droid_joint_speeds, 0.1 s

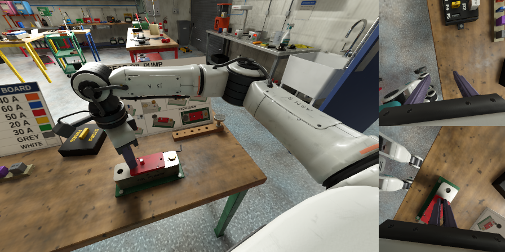R joints 94 12 -87 86 -86 94 -28, 457 -3 90, 0 0 -100, 98 21 0, 8. L joints 112 65 -101 117 -78 94 -49, 390 293 121, 0 0 -100, 98 -18 0, 74. Torso joints 331. Base. Camera 145 -40 459, 67 -36 -65, -47 -88 0

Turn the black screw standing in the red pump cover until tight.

[0.02, 0.00, -0.03, 0.00, 0.02, -0.02, 2.10, 1.00, 0.00, 0.00, 0.00, 0.00, 0.00, 0.00, 0.00, 0.42, 0.000, 0.000, 0.000, 0.00]
